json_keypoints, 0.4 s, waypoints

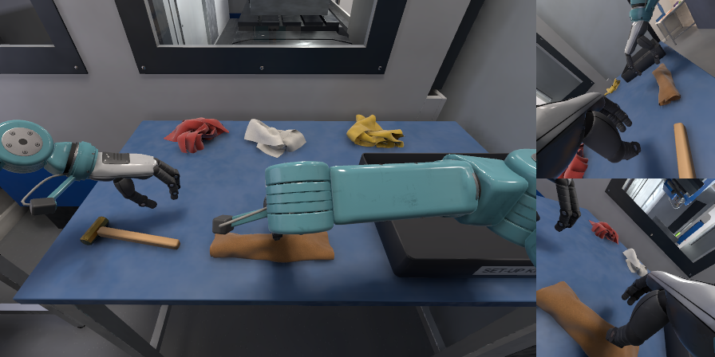R 494 -16 83, 9 0 -100, 100 0 9, 56, tips 15 11 124, 21 83 125, 4 83 126. L 548 218 78, 11 -23 -97, -41 88 -25, 30, tips 15 -24 124, 21 -69 126, 4 -69 126. Base. Head 0 43. Camera 198 0 457, 73 0 -68, 0 -100 0
{"right": {"points": [483.6, -16.1, 202.1, 455.9, -15.6, 79.3, 531.8, -15.7, 85.7], "thumb": [15.0, 11.5, 124.4], "index": [21.0, 82.5, 125.5], "middle": [4.2, 82.6, 125.6]}, "left": {"points": [535.6, 245.6, 193.7, 538.0, 239.9, 71.3, 558.4, 196.0, 84.0], "thumb": [14.8, -24.2, 124.2], "index": [20.9, -69.3, 125.5], "middle": [3.9, -69.4, 125.5]}, "base": [0.0, 0.0, 0.000], "head": [-0.001, 0.749]}

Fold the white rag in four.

{"right": {"points": [487.1, -18.1, 206.0, 460.0, -17.6, 83.1, 535.7, -17.7, 89.9], "thumb": [15.0, 11.6, 124.4], "middle": [4.2, 82.8, 125.6]}, "left": {"points": [536.0, 244.9, 194.4, 538.5, 239.4, 71.9, 558.9, 195.6, 84.5], "thumb": [14.9, -24.1, 124.2], "index": [20.9, -69.4, 125.5], "middle": [4.0, -69.8, 125.5]}, "base": [0.4, -0.5, 0.000], "head": [-0.003, 0.749]}
